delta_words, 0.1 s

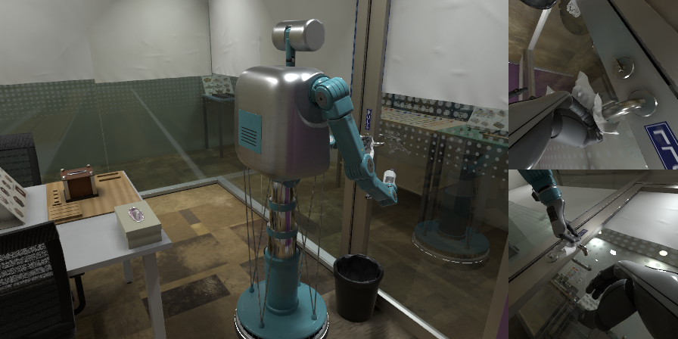R 640 655 1634, 37 50 78, 22 -87 45, 30, tips 15 24 124, 24 69 126, 7 70 125. L 583 494 1839, 82 -50 29, -57 -79 25, 0, tips 13 -42 125, 20 -50 125, 4 -51 126. Base. Camera 1517, -1 34 94, 100 2 0

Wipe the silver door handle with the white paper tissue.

R right 1 down 1 tipaway 0 open 1t500500500 L right 18 down 1 near 25 tipaway 0t503486495i499508497m500505497 B500500500
